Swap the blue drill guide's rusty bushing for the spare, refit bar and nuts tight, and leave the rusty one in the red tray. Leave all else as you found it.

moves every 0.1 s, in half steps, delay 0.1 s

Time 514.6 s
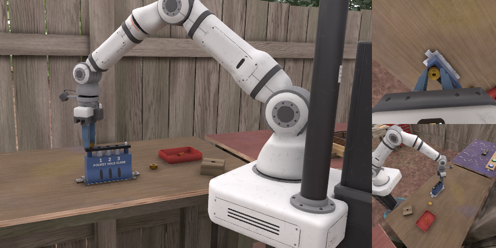C512 R422586552500600500523500597037e494478518

hold
hold
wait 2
R500500498500456500500
R500500498500414500500
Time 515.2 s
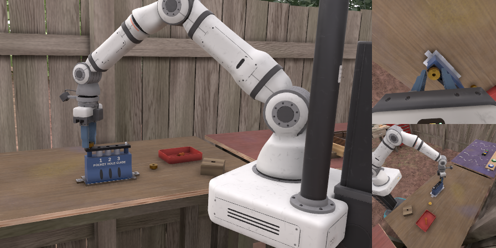C512 R422586552499600500520500598037e494478518

R500500500500396500500
R502500500498394500500
R502500500498392500500
R500500500500392500500
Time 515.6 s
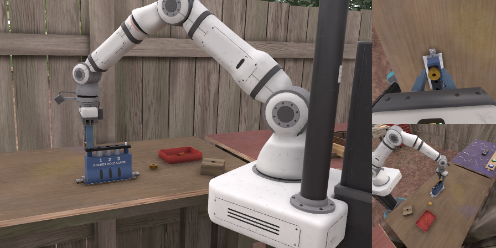C512 R422586551500600500447500585037e494478518

R500498500500394502500
R500498500500394502500
R500500500500394500500
R500500500500394500500
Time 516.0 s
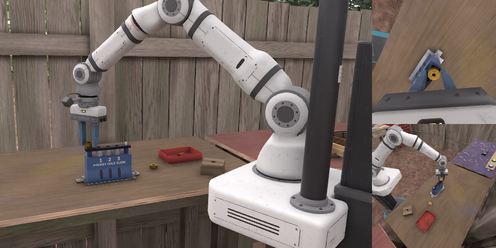C512 R422586552499600500403499523037e494478518

R500500500500394500500
R502498500500394500500
R500500500500394500500
R500500500500392500500
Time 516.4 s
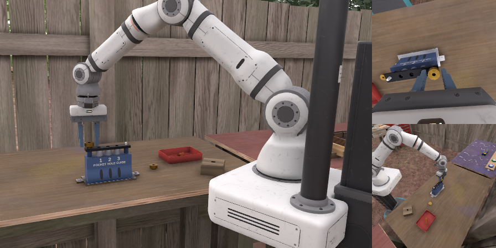C512 R422586552500600500415500448037e494478518

R500500500500392500500
R500498500498394500500
R500498500498394500500
R500500500500394502500
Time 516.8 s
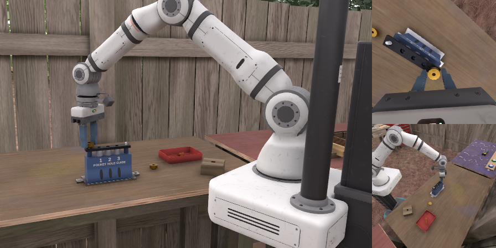C512 R422586552500600500477500403037e494479518

R502500500500394502500
R502500498500394500500
R500500500500394500500
R500500500500394500500
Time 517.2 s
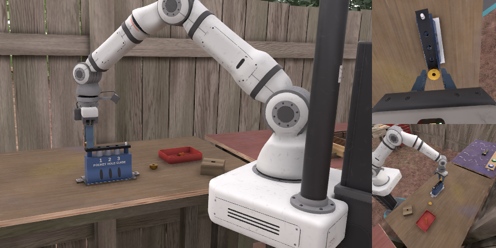C512 R422586551500600500552500415037e494478518

R500498500500394502500
R500498500500392502500
R500500500500392500500
R500500500500394500500
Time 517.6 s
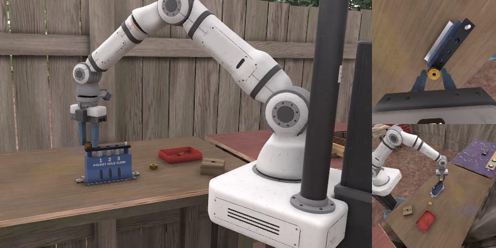C512 R422586552500600500597500477037e494478518

R500500500500394500500
R500498500500394502500
R500500500500394502500
R502500500500400500500
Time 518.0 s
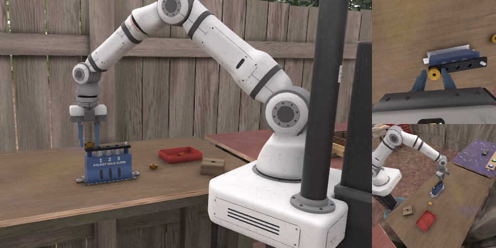C512 R422586552499600500585500552037e494478518

R502500500500436500500
hold
hold
R500498500500500500479
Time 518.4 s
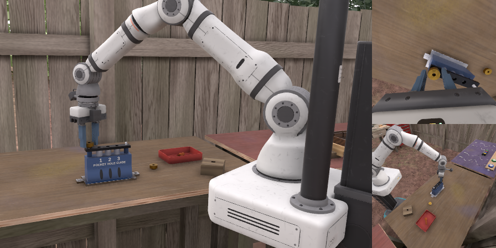C512 R422586552499600500560500580037e494478518

hold
hold
hold
hold
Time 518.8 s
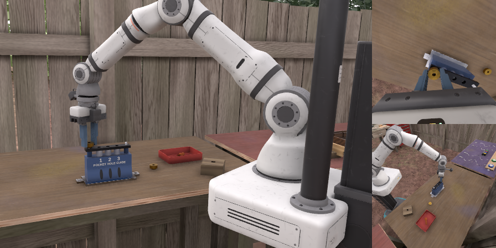C512 R422586552500600500560500580027e494478518

hold
R500500498500508500500
R500500498500546500500
R500500498500588500500
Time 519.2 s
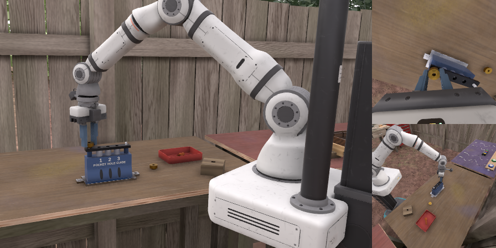C512 R422586552500600500570500571027e494478518

R500500498500610500500
R500500498500614498500
R500500498500616498500
R500500498500616498500
